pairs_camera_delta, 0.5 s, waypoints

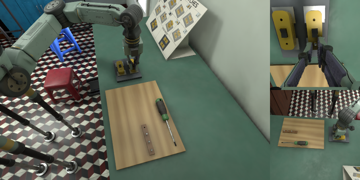R -8 -125 704, 2 58 81, 98 -18 11, 11. Camera 552, -2 -59 -81

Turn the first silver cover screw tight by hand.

position x=-4 y=+0 z=+2 rotation rx=+0.8 ry=+25.0 rz=+34.4 grip=-11
